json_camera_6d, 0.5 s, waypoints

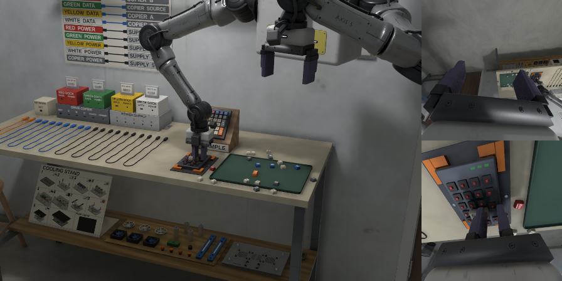R -43 56 1983, -1 94 35, 94 13 -32, 22. L 172 -149 1146, -1 94 35, -79 -23 58, 94. Base. Camera 800, 1 -94 -35
{"right": {"position": [-0.043, 0.056, 1.983], "rotation": [0.349, -0.328, 0.878, 0.937, 0.131, -0.323], "gripper": 0.022}, "left": {"position": [0.172, -0.149, 1.146], "rotation": [-0.618, 0.271, -0.738, -0.786, -0.225, 0.576], "gripper": 0.094}, "base": [0.000, 0.000, 0.000]}

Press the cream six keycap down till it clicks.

{"right": {"position": [-0.027, 0.046, 1.970], "rotation": [0.435, -0.314, 0.844, 0.900, 0.164, -0.403], "gripper": 0.027}, "left": {"position": [0.172, -0.149, 1.146], "rotation": [-0.618, 0.271, -0.738, -0.786, -0.224, 0.576], "gripper": 0.094}, "base": [0.000, 0.000, 0.000]}
